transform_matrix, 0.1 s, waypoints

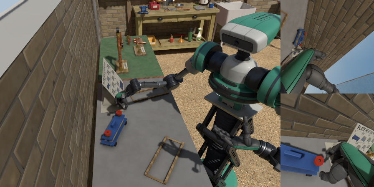R 483 -465 152, 1 0 -100, 35 -94 1, 29, tips 14 16 124, 16 77 125, 6 43 74, -10 40 66, -22 39 59. L 394 209 448, 8 -64 77, -62 57 54, 96, tips 15 12 123, 21 -106 124, 4 -106 125, -13 -107 122, -28 -104 102. Base. Camera 1022 481 1028, -48 -66 -58, -80 60 -2
right matrix: 0.935 0.354 0.012 0.483 0.354 -0.935 -0.001 -0.465 0.011 0.005 -1.000 0.152; gripper: 0.029; thumb: 0.014 0.016 0.124; index: 0.016 0.077 0.125; middle: 0.006 0.043 0.074; ring: -0.010 0.040 0.066; little: -0.022 0.039 0.059
left matrix: 0.782 -0.618 0.084 0.394 0.519 0.570 -0.637 0.209 0.345 0.542 0.767 0.448; gripper: 0.096; thumb: 0.015 0.012 0.123; index: 0.021 -0.106 0.124; middle: 0.004 -0.106 0.125; ring: -0.013 -0.107 0.122; little: -0.028 -0.104 0.102
base: 0.000 0.000 0.000

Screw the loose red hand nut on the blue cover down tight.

right matrix: 0.940 0.341 0.003 0.446 0.341 -0.940 0.000 -0.431 0.003 0.001 -1.000 0.181; gripper: 0.030; thumb: 0.014 0.015 0.124; index: 0.016 0.078 0.125; middle: 0.006 0.044 0.074; little: -0.021 0.039 0.059
left matrix: 0.782 -0.618 0.082 0.395 0.513 0.564 -0.647 0.210 0.353 0.548 0.758 0.448
